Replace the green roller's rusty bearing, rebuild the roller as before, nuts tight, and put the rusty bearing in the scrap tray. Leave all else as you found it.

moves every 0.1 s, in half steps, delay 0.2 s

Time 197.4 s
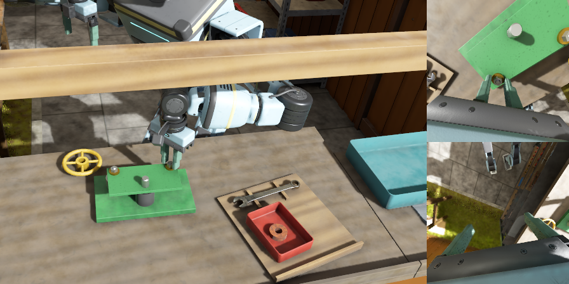C539 R416685586501600500578499437110e359667625 L491725495500600500413500550027e567680508

L500500500500382500500
L500502500502384501500
L500500500502390501500
L500500500500432500500
L500500500500474500500
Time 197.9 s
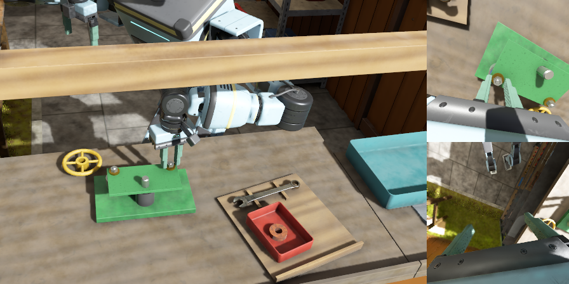C539 R416685586501600500578499437110e359667625 L491725495500600500415500447027e567680508

hold
hold
L500500500500502500473
hold
hold
hold
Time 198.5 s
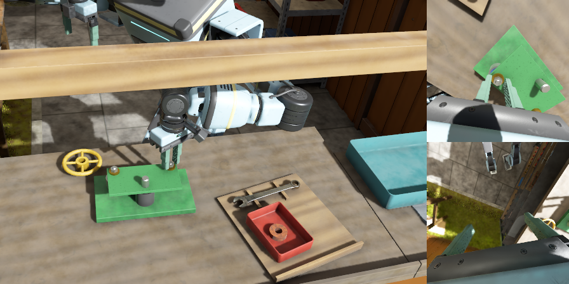C539 R416685586501600500578499437110e359667625 L491725495500600500428500430026e567680508

L500500500500508500500
L500500500500548500500e500494500
L500500500498592499500
L500500500498612499500
L500500500498616499500
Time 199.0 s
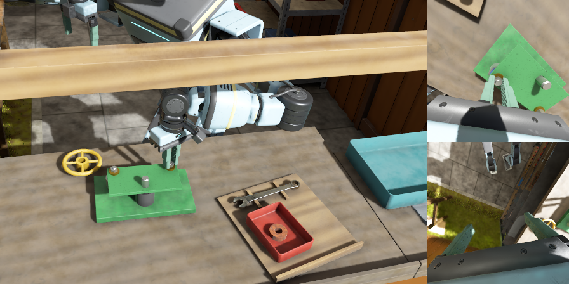C539 R416685586501600500578499437110e359667625 L491725495500600500418500442016e567680508

L500500500498618499500
L502500501498618499500e500498500
L502500501498618499500
L502500501498618499500
L502500501500618497500e500496500
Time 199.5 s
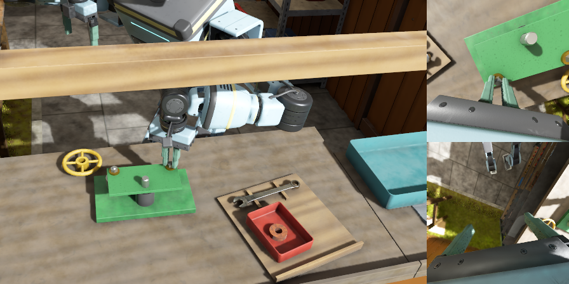C539 R416685586501600500578499437110e359667625 L491726495500600500410500543016e567680508

L502500501500618497500
L503500500498616499500
L503500500498616499500
L503500500498618499500
L503500500500618497500e498496499
